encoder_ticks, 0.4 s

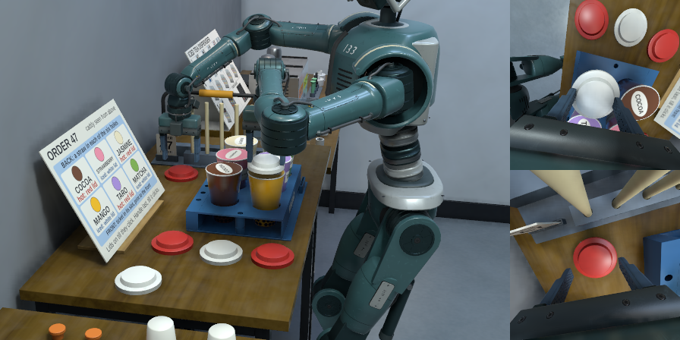R joints 93 25 -118 71 -78 67 -37, 554 -172 60, 0 -1 -100, -98 17 0, 83. L joints 83 45 -80 134 -91 98 -11, 313 138 179, 2 1 -100, 99 -16 1, 67. Torso joints 452. Base. Camera 325 1662 769, 1 -93 -38, -100 -1 1
3110,2333,710,2861,1157,2807,1630,83,2991,2557,1135,3572,1009,3158,1927,67,452,0,0,2048

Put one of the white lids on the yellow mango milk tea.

3110,2333,710,2861,1157,2807,1629,83,2967,2540,1114,3572,965,3141,1941,68,452,0,0,2048
